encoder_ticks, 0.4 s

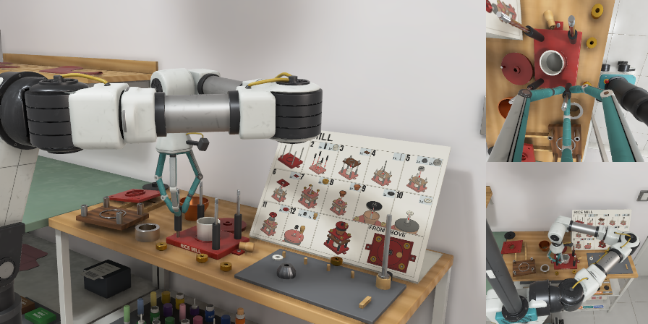R joints 97 59 -89 128 -91 91 98, 387 -176 86, 9 0 -100, -87 49 -8, 12, tips 0 -11 200, 11 6 199, -12 7 199. Torso joints 322. Base. Camera -531 -906 471, 83 50 -22, 52 -85 2
3154,2722,1040,3505,1018,3078,3166,12,0,-11,200,11,6,199,-12,7,199,322,0,0,2048

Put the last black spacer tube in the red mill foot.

3135,2722,1027,3509,992,3061,3169,16,0,-14,200,12,7,200,-14,7,199,322,0,0,2048
